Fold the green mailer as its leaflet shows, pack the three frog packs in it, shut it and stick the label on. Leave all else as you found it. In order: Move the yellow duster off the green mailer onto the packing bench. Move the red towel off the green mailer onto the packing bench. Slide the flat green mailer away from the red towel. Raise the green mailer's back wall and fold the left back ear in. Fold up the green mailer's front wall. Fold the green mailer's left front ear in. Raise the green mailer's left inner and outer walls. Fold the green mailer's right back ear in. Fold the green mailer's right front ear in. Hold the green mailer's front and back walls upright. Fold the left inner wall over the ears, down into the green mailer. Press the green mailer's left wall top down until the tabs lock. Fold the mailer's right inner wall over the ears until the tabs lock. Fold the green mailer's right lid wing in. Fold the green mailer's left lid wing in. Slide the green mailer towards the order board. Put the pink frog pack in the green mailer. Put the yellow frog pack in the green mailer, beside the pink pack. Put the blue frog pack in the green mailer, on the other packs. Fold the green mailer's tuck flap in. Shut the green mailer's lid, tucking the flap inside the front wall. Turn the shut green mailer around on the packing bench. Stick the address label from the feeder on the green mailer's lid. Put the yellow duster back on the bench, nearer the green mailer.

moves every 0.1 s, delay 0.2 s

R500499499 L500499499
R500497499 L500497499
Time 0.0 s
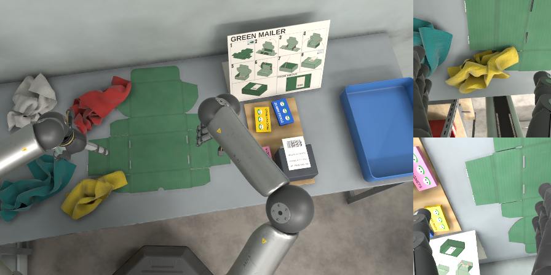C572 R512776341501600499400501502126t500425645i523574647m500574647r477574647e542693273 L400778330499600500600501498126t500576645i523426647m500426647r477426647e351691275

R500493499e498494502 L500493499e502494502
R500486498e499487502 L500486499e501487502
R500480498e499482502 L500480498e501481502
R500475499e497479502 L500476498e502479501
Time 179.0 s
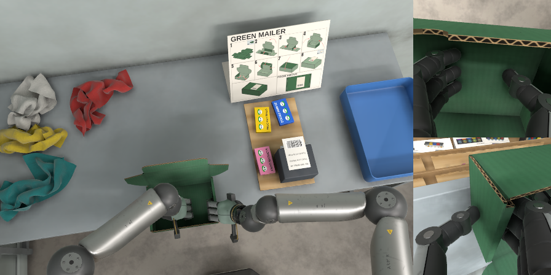C572 R508816292459587526410465474006t500489643i523512645m500512646r477512646e608724279 L472820288500600500401500486051t500535645i523466646m500466646r477467646e424713244

L500496499t500501500i500500501m500495501r500498500
L502481503m500494501r500498500
R501503498 L505467508500499500500t500502500i500498500m500497500
L506463508500498499500t500502500m500502499
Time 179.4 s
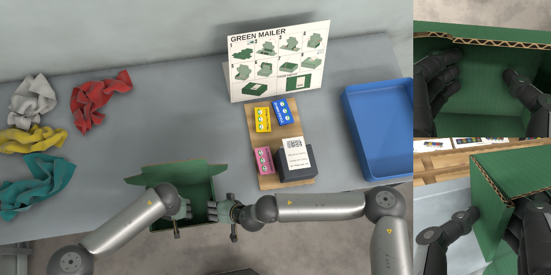C572 R507816292458587526410465474006t500490643i523513646m500513646r477513646e608724279 L472818288500600500401500486054t500535645i523467647m500463647r477465647e424713244

R503503497 L509464511501498495500t500505500i500495499m500499499r500496500e497483498
L512468514502498490500t500505500e494487495
L513469515503498487500m500498500r500497500e491491492
L514471516503498486500
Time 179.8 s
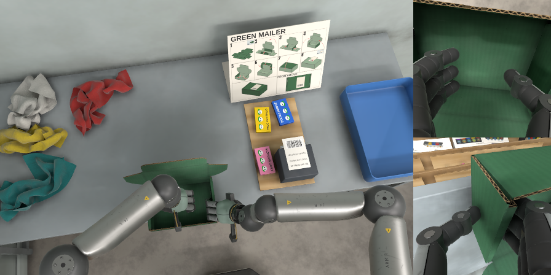C572 R507816292458587526410465474006t500490643i523513646m500513646r477513646e607725280 L475803293505600501402505484058t500538645i523463647m500462647r477463646e423706244

L517484514503500487500
Rt500506498i500495498m500495498 L521497512504502488500
L524503512504502489500
L521503511504502490500
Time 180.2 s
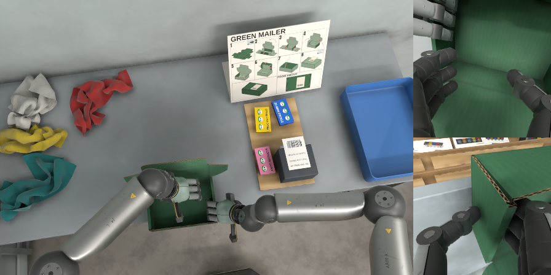C572 R507816292458587526410465474006t500490643i523514646m500513646r477513646e608724279 L482794300525597505405525483062t500540645i523461646m500461647r477461646e420704240

L514501506503501493500
hold
hold
L500500499
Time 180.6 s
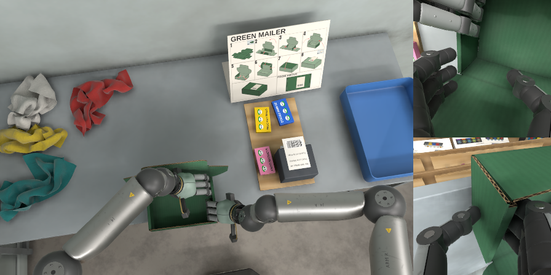C572 R507816292458587526410465474006t500490643i523513646m500513646r477513646e608724279 L490795304536593509408537487062t500540645i523461646m500461647r477461646e419709240

L502502499
L506511501500501500500
L510519502500502500500
L508520501
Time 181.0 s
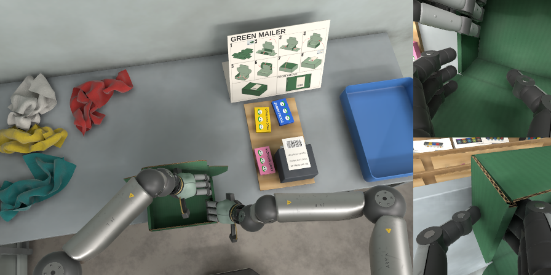C572 R507816292458587526410465474006t500490643i523513646m500513646r477513646e607724279 L490796304537593509408538487062t500540645i523461646m500461647r477461646e419709240

L504514500
L501507499
L500502498
L501503499
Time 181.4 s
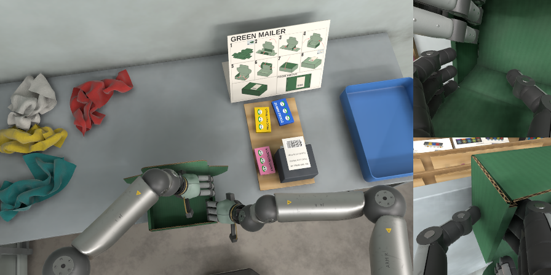C572 R507816292458587526410465474006t500490643i523514646m500513646r477513646e607724279 L493804305537593508408537488062t500540645i523461646m500461647r477461646e422713243

L501507499
L499508499
L498508499
L497509499
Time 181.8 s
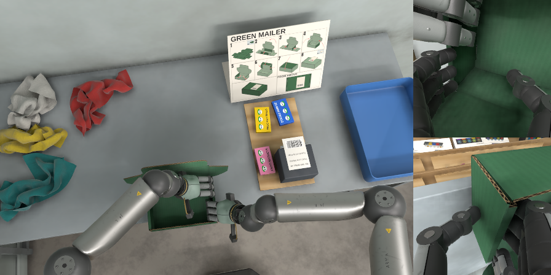C572 R507816292458587526410465474006t500490643i523514646m500513646r477513646e607724279 L493806304537593508408538488062t500540645i523461646m500461647r477461646e423715243

L497511499
Li500505501
L499508499i500508502
Li500510502
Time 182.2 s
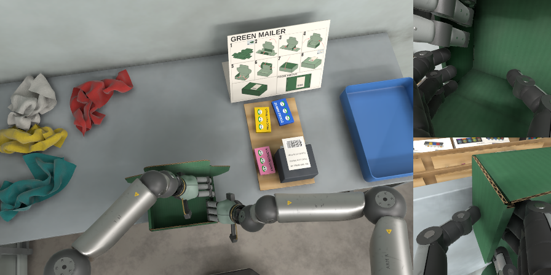C572 R508816292459587526410465474006t500490643i523513646m500513646r477513646e608724279 L492807304539592508409540489062t500540645i523454645m500461647r477461646e422716242

Li500512502
Li500514502
Li500515501
Li500517501
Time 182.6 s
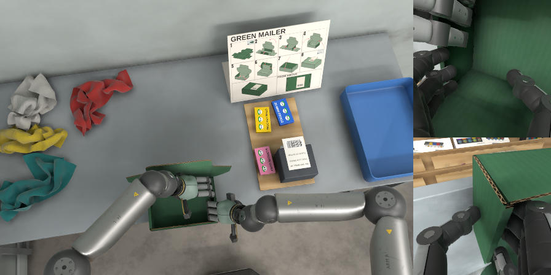C572 R508816292459587526410465474006t500490643i523513646m500513646r477513646e608724279 L492808304540592508409540489062t500540645i523453646m500461647r477461646e422716242

Rt500504499i500496499m500497499r500495498 Li500517501
Rt500501500i500499500m500499500r500498500 Li500518501
Rt500499500i500501500m500501500r500501500 Li500518500
Li500518500
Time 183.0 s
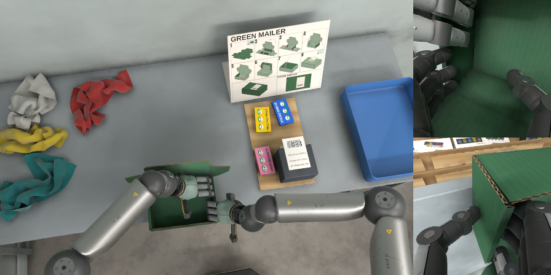C572 R508816292459587526410465474006t500490643i523514646m500513646r477513646e608725279 L492807304540591508409541489062t500540645i523456647m500461647r477461646e422716242

Rt500499500i500501499 Li500518499
Rt500499500m500501500r500501500 Li500518499
Rt500497500i500503500m500503500r500503500 Li500519499
Rt500492501i500505501m500506500r500505500
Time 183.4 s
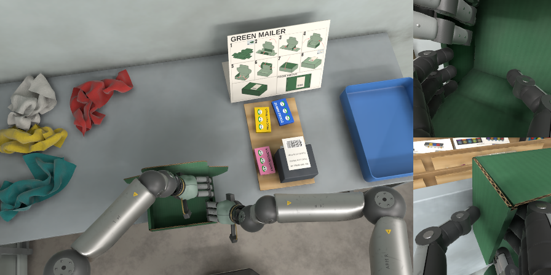C572 R508817291459587526410465474009t500489643i523515646m500515646r477515646e607725279 L492807304540591508409541489062t500540645i523458647m500461647r477461646e422716242

Rt500492501m500504500 Li500519499
Rt500493501
Rt500496501i500501500 Li500519499
Li500520499
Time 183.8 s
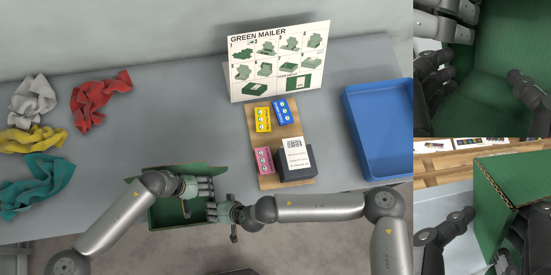C572 R508817291459587526410465474019t500483644i523519646m500519646r477519646e607725279 L492807305540591508409541489062t500540645i523459646m500461647r477461646e422716242

Rt500498501
hold
Li500520499
R500499500t500498500i500502500m500502500r500502500 L498508498
R499496501499501499500t500495500i500505500m500505500r500505500 L498501498i500520499
R497493501498501498500t500495500 L498493498e502490503
R496491501498501498500 L502483500i500498500
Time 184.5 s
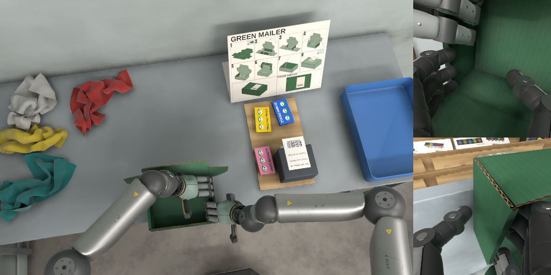C572 R508817291459587526410465474025t500478645i523521647m500521646r477521646e607725279 L492807304540592508409540489062t500540645i523464647m500461647r477461646e422716242

R498489499498501497500i500501500 L500480498i500487501
R499485499494501494500t500496500i500503500m500504500r500504500 L489482496i500485501
R498480500489501491500t500493500i500506500m500507500r500507500 L478486496i500490500
R498478501487502489500t500494500m500506500r500506500 L472488496
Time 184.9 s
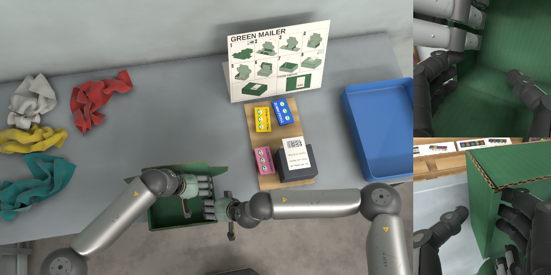C572 R507813292463590523408468477034t500474645i523525647m500525647r477525646e604722280 L491801304537593508408538489062t500540645i523468647m500461647r477461646e421712242

R498478501488502489500 L471489495
R499477501488502489500 L471489494
R500478501488502489500e467476500 L474489494
R500486499492501493500e477483499 L485492497
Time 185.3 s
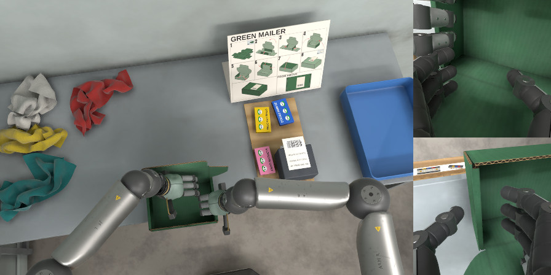C572 R506804292478597507403480484046t500468645i523530647m500531647r477532647e594714282 L479796303537593509408538488062t500540645i523460647m500461647r477461646e415709236

Re491494500
hold
hold
hold
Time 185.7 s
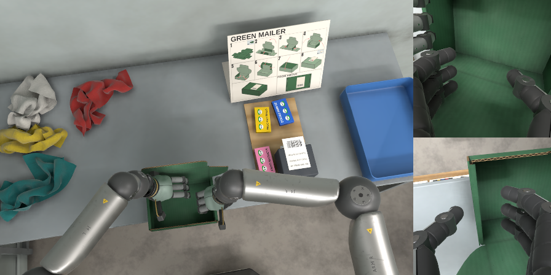C572 R506799292486599498402486487046t500467645i523531647m500531647r477532647e585708282 L473794302537592508408538488062t500540645i523461647m500461647r477461646e412707232

hold
hold
R501499498
hold
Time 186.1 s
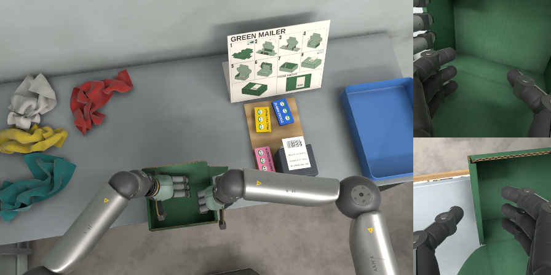C572 R506799293486599498402486487046t500467645i523531647m500531647r477532647e585708282 L473794302537593508408538488062t500540645i523461647m500461647r477461646e412707232

R502499499
hold
hold
R507495502501496505500t500497500i500504500m500503500r500503500 L500499492499500506500t500496500i500503500m500503500r500503500
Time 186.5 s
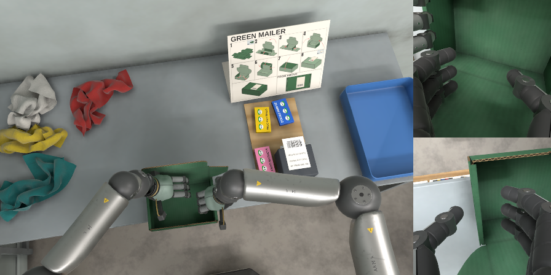C572 R506799292486599498402486487046t500467645i523531647m500531647r477532647e585708282 L473794302537593508408538488062t500540645i523461647m500461647r477461646e412707232

R512491504502492511500t500493500i500507500m500507500r500506500 L500499486497500511500t500495500i500505500m500505500r500505500
R516489506502491513500r500506500 L502499484497500512500t500499500i500501500m500501500r500501500
R516490506503491513500 L502500484497500512500t500493499i500504500m500504500r500504500
R514490505503490513500i500502500 L499500483497500513500t500499500i500501500m500501500r500501500
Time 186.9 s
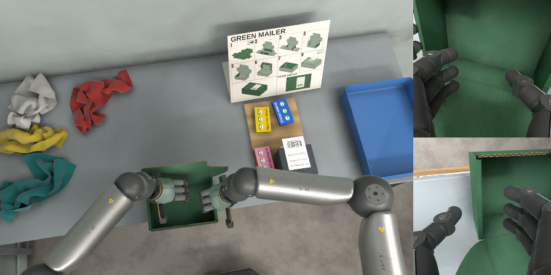C572 R508797293479598499404479481051t500465645i523534647m500534647r477534647e594708282 L472794299529595507405530488058t500538645i523463647m500463647r477463646e413705234

R513490505502490513500 L498500483497500513500t500495500i500503500m500503500r500503500e513488512
R513490506502491514500 L499500484497499513500t500501500i500501500m500501500r500501500e517484514
R513490506503491513500 L500502485497499512500t500501500e518483514
R511492504504491511500 L500510490498500507500e514495511
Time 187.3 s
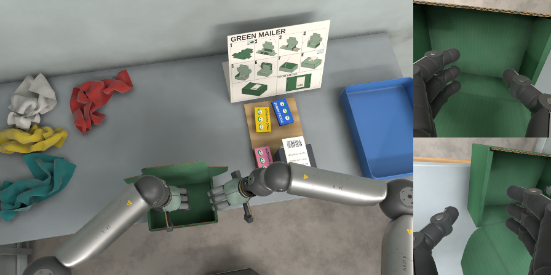C572 R514792296459591497415460465059t500461645i523538647m500538647r477538647e612710280 L471795291509600502401509486051t500534645i523466647m500466647r477466647e417701237

R508493502506491510500 L500518496
R505494500507491510500 L499524498
R504494501508491509500 L499524499500500500500
R505495501507491509500 L500524499
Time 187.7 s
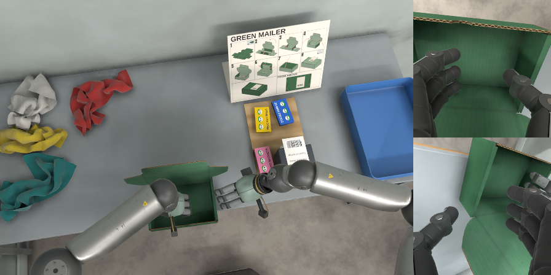C572 R518790298446584496427451453060t500461645i523538647m500538647r477538647e625713276 L471799288500600500401500486052t500535645i523466647m500466647r477466647e422699242

R506494502507491509500e515502493 L501523498
R507494501507491509500 L501523499
R506494501507492509500 L500522499
R503496500504495506500 L499513499
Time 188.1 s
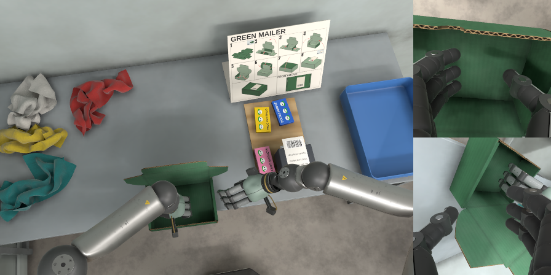C572 R520787299434575497443448436060t500461645i523538647m500538647r477538647e634714272 L471811288500600500401500486052t500536645i523466647m500466647r477466647e423705243

L500504498
hold
hold
R498499508 L500503499
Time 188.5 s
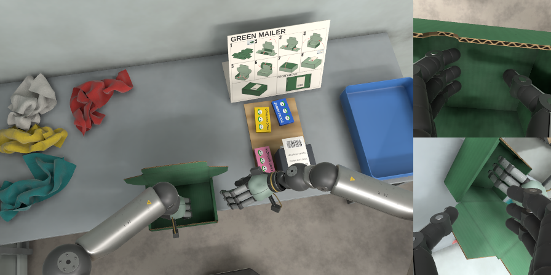C572 R521785300429571496451447430060t500461645i523538647m500538647r477538647e638715270 L471816288500600500401500486052t500536645i523466647m500466647r477466647e424709244

R496499518 L500507500
R495498522 L500510500
R496498522 L500510500
R496497522 L500510499
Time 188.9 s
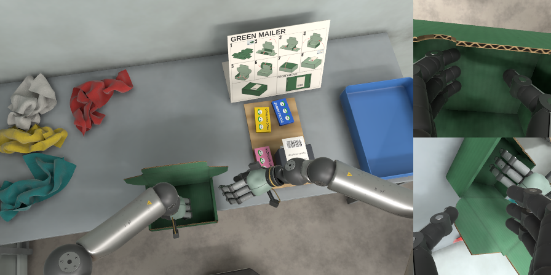C572 R520785303429571496451447431060t500461645i523538647m500538647r477538647e636715271 L471818288500600500401500486052t500536645i523466647m500466647r477466647e424710244

R493497519 L499510499
R481499509 L499511499500501501500
R470501498t500501500
R477502487500502499500i500499500m500499500r500499500e489500503 Lt500499501r500498501
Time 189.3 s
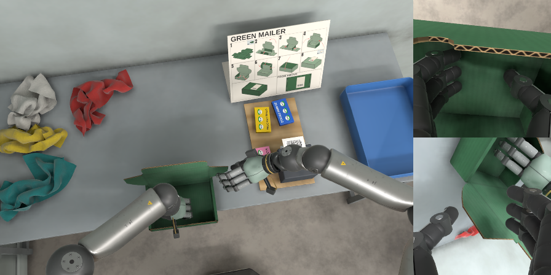C572 R518784313429570496451447431060t500461645i523538647m500538647r477538647e630715274 L471820288500600500401500486052t500536644i523466646m500467646r477467646e424712244

R493502480501504499500 Lm500498501
R502502476501505499500 Li500499501
R500503476500505499500t500501500i500499500m500498500r500499500 Lt500499501i500499501r500498501
R492503478500507498500t500504500i500499500r500499500 Lr500497501
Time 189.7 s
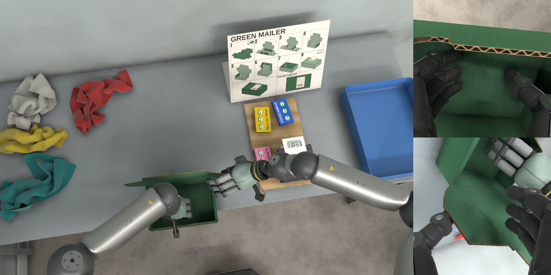C572 R509785309430571499449448432059t500460645i523537647m500537647r477537647e626715276 L471820289500600500401500487052t500536645i523466646m500467646r477467646e425711245

R483502480500510498500t500508499i500496500m500497500r500497500 Li500498501m500498501
R473498488500511498500t500515497i500493499m500494499r500493499 Lt500498500
R467495499500511498500t500516497m500494499r500493499 Lt500498501m500497502r500496502
R467495507500511498500t500508499i500498500m500498500r500498500e464494512
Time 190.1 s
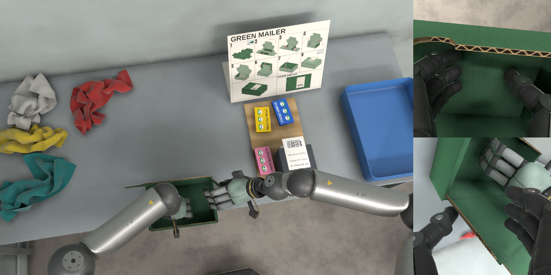C572 R506787299432573508439450439056t500462645i523535647m500535647r477535647e627718275 L471820289500600500401500487052t500536645i523467646m500467646r477467646e425711245

R471496512500511498500t500499501e466494510
R477498516500510498500t500496502i500502501 Li500498501r500496501
R481500518499509498500i500501500 Lr500496501
R486501519500507499500 Lt500499500
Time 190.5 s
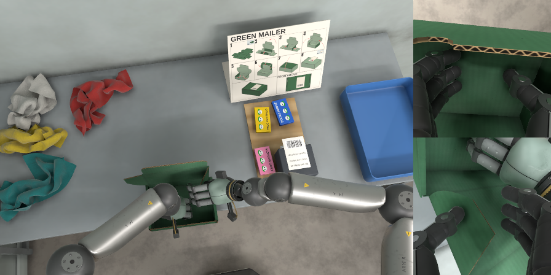C572 R493785302437575519428452449047t500468644i523532646m500532646r477532646e614716279 L471820289500600501401500487051t500535645i523466647m500466647r477467647e425711245

R491501517500504499500t500499500 Lr500496501
R496501511500502500500 Lm500497501
hold
Lr500496501
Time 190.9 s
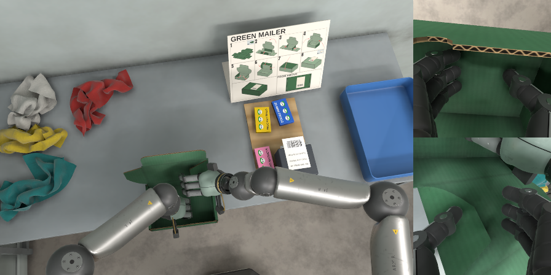C572 R488786309441577524423454456049t500466645i523532646m500532646r477532646e605716281 L471820289500600500401500486051t500535645i523466647m500466647r477466647e425711245

R501499498500499500500t500498500i500501500m500502500r500502500
R509498485500495501500
R518498472501491502500t500497499i500502500
R526499473501489502500m500502500r500502500 Lr500496501
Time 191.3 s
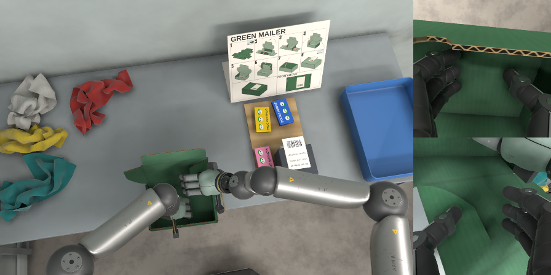C572 R489785309440577523423453456050t500465645i523533646m500533646r477532646e604716281 L471820289500600500401500486052t500535645i523466647m500466647r477466647e425711245

R530501480500488502500t500497499i500502500e536499491
R532504488499489502500t500499500m500502500r500502500e537499489
R532505493499491502500t500501500i500500501m500500501r500500501e533502488 Lt500501500m500498500
R523502493495497498500t500503500i500498500m500498500r500498500e516498494
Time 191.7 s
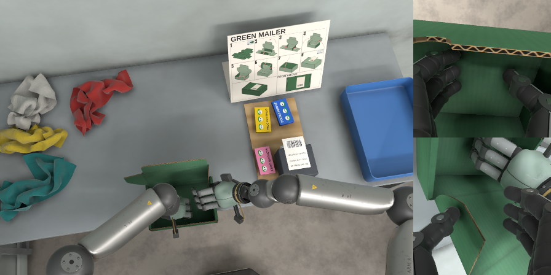C572 R500785298435574514433452444054t500462644i523534646m500534646r477534646e618717278 L471820289500600500401501486052t500535645i523465647m500466647r477466647e425711245

R514501490491502494500t500501500i500499500m500499500r500499500e502491500
R507499488490505492500t500502500i500499500m500499500r500499500 Li500499501r500495501
R506499488490505492500t500501500i500501500r500501500 Lm500497501
R504499493494503494500 Lt500500501
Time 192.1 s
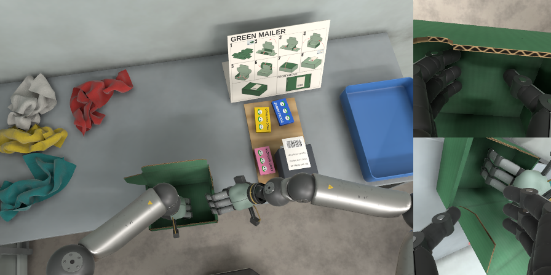C572 R510786294437578506432449446052t500464644i523534647m500534647r477534647e627715275 L471820289500600500401500487052t500536645i523466646m500466646r477467646e425712245

Lr500495501
hold
hold
Rm500501500 L499511498r500494501
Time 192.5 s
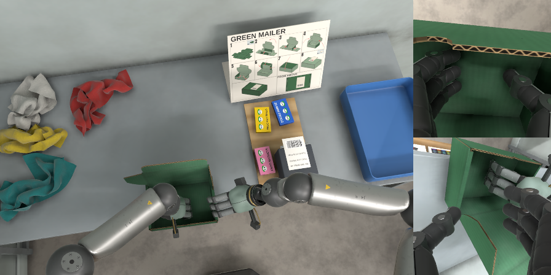C572 R511786292443582502427451453052t500464644i523534647m500533647r477534647e624712276 L471820289500600500401500486052t500536645i523466646m500466646r477466646e425711245

hold
hold
R499501501
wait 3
R497503498497503494500 L499494498
R495506496495505488500 L499476498
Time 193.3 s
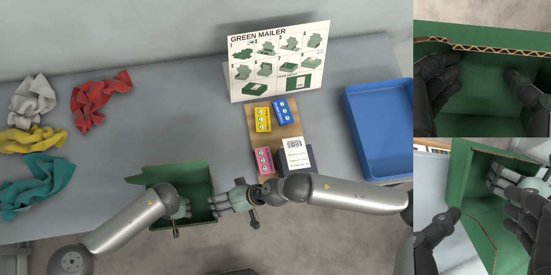C572 R511786292443582502427451453052t500464644i523534647m500534647r477534647e624713276 L471820289500600500401500486052t500535645i523466647m500466646r477466646e425711245

R494506494495506485500 L500461500i500501500m500501500r500499500
R496505492495507484500 L500457498r500504499
R496506492495507484500 L501457497i500501499
R495507494495506485500 L499460499500500499500t500502499i500498499m500499499r500501499e496475494
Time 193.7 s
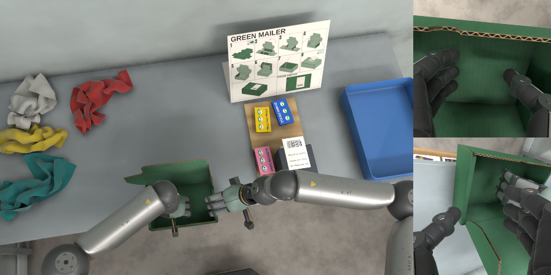C572 R510789291455590500418459460052t500464644i523534647m500534647r477534647e614709280 L471811289500600500401500487054t500536645i523465647m500464647r477461647e423707243

R489507496497506487500 L491472499502504495500t500504500i500496500m500497500r500498500e486482485
R482505498499506490500 L481485499503508491500m500497500e475494475
R477505498500506491500 L476491497503510488500i500498500
R477506497500506491500e452492495 L475491498504510487500t500501500
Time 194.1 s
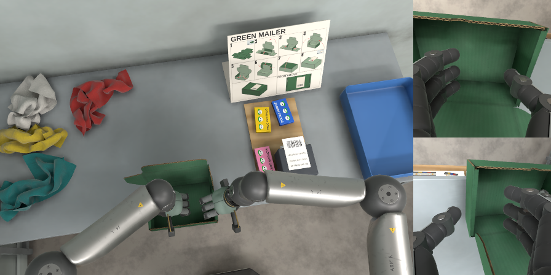C572 R507792289476597498407476471052t500464644i523534647m500534647r477534647e596705282 L469795288503600502401503489055t500537645i523464647m500464647r477464646e419697238

R478505497500506491500e450486491 L477491498505510488500
R479504498501505491500e451486488 L478492498505510488500
R480505498501505492500e449490484 L478492498504510488500
R481507499500505492500e453498483 L477491499504510488500
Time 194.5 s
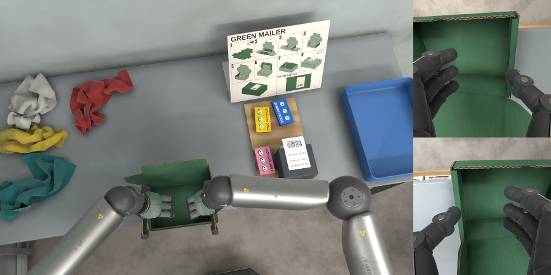C572 R497794289489599499403489480052t500464644i523534647m500534647r477534647e575702280 L459791288521598506402521505059t500539645i523462647m500463647r477463647e406698224

R488513499500504495500e468508488 L479493500506510489500
R495520499 L482494501509509489500
R499524499 L484495502510509489500
R500524499 L484494503509509489500
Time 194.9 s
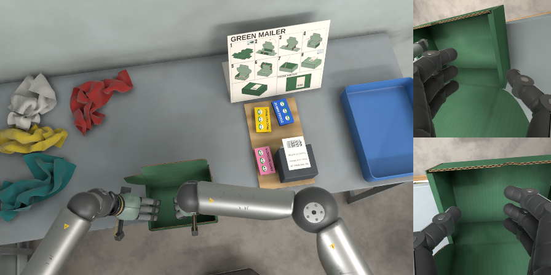C572 R490798289501600500401501487052t500464644i523534647m500534647r477534647e557700274 L450788288540592508410537522059t500539645i523462647m500462647r477463647e399700213

R499523499 L483495502509509489500
R499523499 L483495502510509488500
R498524498 L483495502510508488500
R499522498 L484495502509508489500
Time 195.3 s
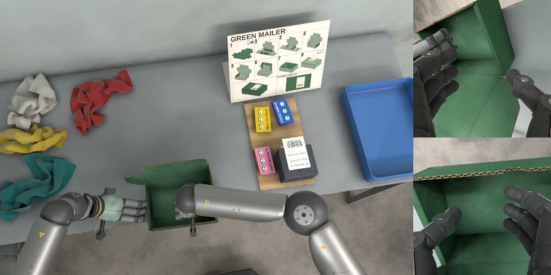C572 R489809289501600500401500487052t500464644i523534647m500534647r477534647e555707273 L443786289556582513421547539059t500539645i523462647m500462647r477463647e396703206

R500513499 L491497501505505494500
hold
L502499499
R502499499
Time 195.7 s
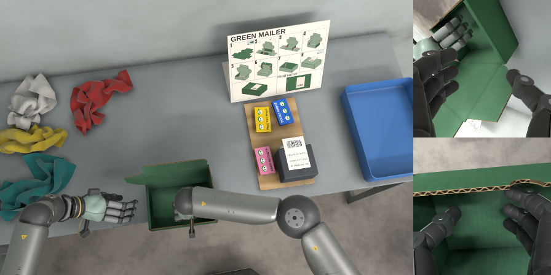C572 R487818288501600500401501487052t500464644i523534647m500534647r477534647e553713272 L436784290569571516434553553059t500539645i523462647m500462647r477463647e395706204

hold
hold
R502499499
R503498498 L502499499
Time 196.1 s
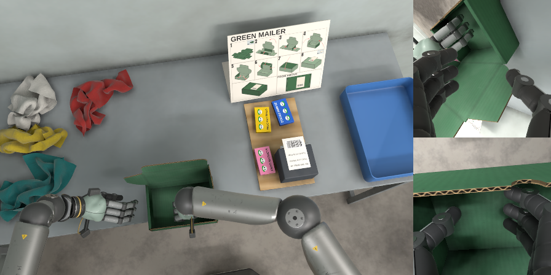C572 R488818288500600500401500487052t500464644i523534647m500534647r477534647e553713272 L436784290569571516434553553059t500539645i523462647m500462647r477463647e395706205

L503499498501500500500
R502499499
L501499499
hold
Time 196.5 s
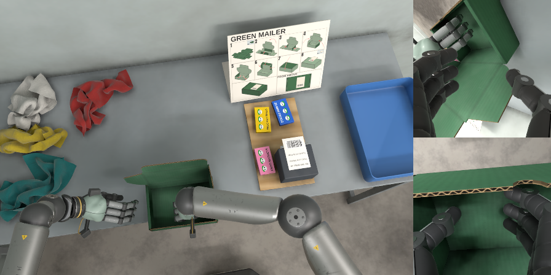C572 R488817288500600500401500487052t500464644i523534647m500534647r477534647e553713272 L436784290569571516434552553059t500539645i523462647m500462647r477463647e395706204

R501502499 L501499505
R501506500 L501498514
R501508500 L500498522
R500509501 L500498524
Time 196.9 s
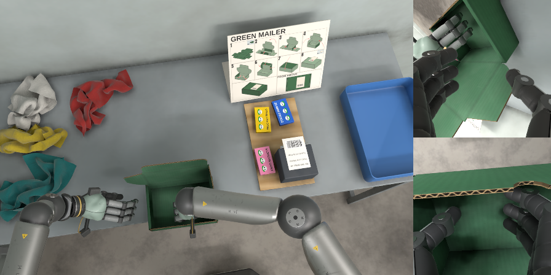C572 R488818288500600500401500487052t500464644i523534647m500534647r477534647e553714272 L436784291569571516434552553059t500539645i523462647m500462647r477463647e396706205

R500510500 L500498524
R500510499 L500497523
R501512500t500500501 L509499518
Rr500501501 L524500512
